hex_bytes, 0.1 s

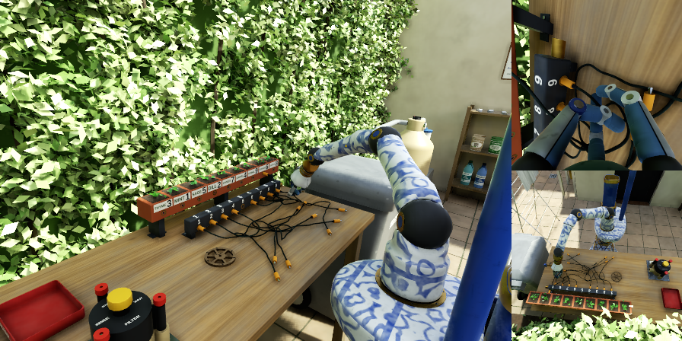R 184 559 1345, -30 84 45, 47 54 -70, 14, tips 0 29 102, 7 3 146, -8 3 146. Base. Camera 602, 1 32 95, 100 -4 0

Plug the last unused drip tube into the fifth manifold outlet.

8728207BB7FE7EC7DAEA3800800800800800800800800800800800800
